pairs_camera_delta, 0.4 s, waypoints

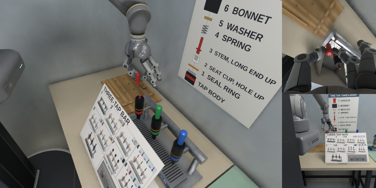R -14 -86 791, -1 77 64, 92 26 -30, 17, tips 0 -21 175, 30 96 176, 0 19 177, -30 95 176. Camera 703, 6 -76 -65

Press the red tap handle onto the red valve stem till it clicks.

position x=+11 y=+22 z=-91 rotation rx=-0.2 ry=-0.1 rz=+0.2 grip=-15 thumb thumb_x=+0 thumb_y=+12 thumb_z=-5 index index_x=+0 index_y=+0 index_z=+0 middle middle_x=+0 middle_y=-20 middle_z=-8 ring ring_x=+0 ring_y=+1 ring_z=+0
